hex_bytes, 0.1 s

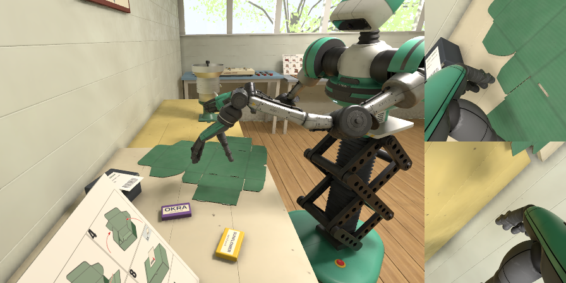R 17 310 1214, -40 13 91, -77 49 -41, 96, tips 15 -12 123, 21 106 124, 4 106 125, -13 107 122, -28 104 102. L -1 371 718, 8 99 -14, 96 -12 -27, 96, tips 15 12 123, 21 -106 124, 4 -106 125, -12 -107 122, -28 -104 102. Base. Camera 470, -1 40 92, 100 1 0

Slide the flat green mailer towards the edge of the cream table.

89B814801808A1B8F6000800800800800800800800800800800800800800800800800800800800800800000800800800800800800800800800800800800800800800800800800
